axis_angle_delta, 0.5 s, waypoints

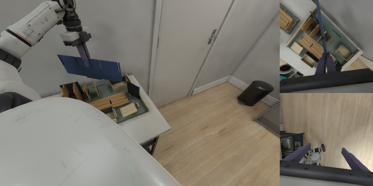R 330 -380 1121, 0 0 -100, -42 -91 0, 128. L 310 613 1080, 0 0 -100, 88 48 0, 6. Base. Head 43 45. Camera 130 56 1364, 52 48 -71, 68 -73 0

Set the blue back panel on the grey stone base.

right position: 0.0 0.0 0.0
left position: 0.0 0.0 0.1; gripper: 0.0
base: 0.0 0.0 2.8
head: -0.1 0.0
